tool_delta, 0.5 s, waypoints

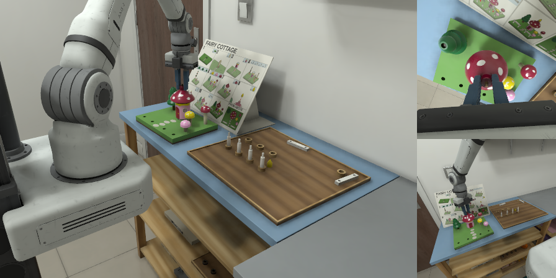R -94 392 1247, 0 100 1, 93 0 -37, 18. Base. Camera 1342, 0 44 90, 100 -1 0

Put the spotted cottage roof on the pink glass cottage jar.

R500500501500500500516 B500500500
